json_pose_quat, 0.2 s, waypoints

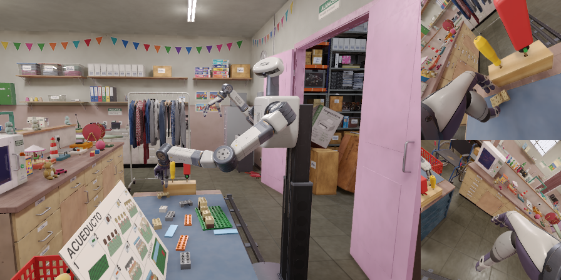R 340 -477 451, 0 0 -100, 100 0 0, 96, tips 15 -12 123, 21 106 124, 4 106 125, -13 107 122, -28 104 102. L 642 23 95, 0 0 -100, -28 96 0, 42, tips 15 -19 124, 24 -76 126, 6 -75 125, -10 -40 66, -22 -39 60. Base. Camera 491 1399 522, -7 -99 -13, -100 7 0
{"right": {"position": [0.340, -0.477, 0.451], "rotation": [0.000, 0.707, 0.707, 0.000], "gripper": 0.096, "thumb": [0.015, -0.012, 0.123], "index": [0.021, 0.106, 0.124], "middle": [0.004, 0.106, 0.125], "ring": [-0.013, 0.107, 0.122], "little": [-0.028, 0.104, 0.102]}, "left": {"position": [0.642, 0.023, 0.095], "rotation": [0.002, 0.141, -0.990, 0.000], "gripper": 0.042, "thumb": [0.015, -0.019, 0.124], "index": [0.024, -0.076, 0.126], "middle": [0.006, -0.075, 0.125], "ring": [-0.010, -0.040, 0.066], "little": [-0.022, -0.039, 0.060]}, "base": [0.000, 0.000, 0.000]}

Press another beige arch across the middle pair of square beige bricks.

{"right": {"position": [0.339, -0.477, 0.451]}, "left": {"position": [0.653, 0.011, 0.075], "rotation": [0.000, 0.148, -0.989, 0.004], "thumb": [0.015, -0.018, 0.124], "index": [0.023, -0.075, 0.125], "little": [-0.021, -0.039, 0.060]}}
